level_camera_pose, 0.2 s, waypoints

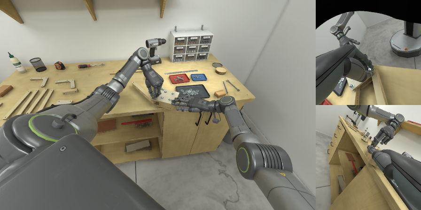R 175 635 564, -33 92 20, -80 -38 46, 27, tips 66 123 89, 30 164 123, 5 172 130, -20 166 123, -47 145 104. L -29 563 664, 0 100 0, -72 0 69, 2, tips 18 -44 148, 28 -65 149, 7 -63 150, -12 -51 67, -26 -50 61. Camera 1545, 0 70 72, 100 0 0
R544659391467592520420462546027t500500500i500500500m500500500r500500500l500500500 L493641416500600500428500569002t500500500i500500500m500500500r500500500l500500500

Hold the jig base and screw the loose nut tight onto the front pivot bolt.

R544660391469593518420464547013i500501499m500492507 L493641416500600500423500563003t500500499i500499500l501501501
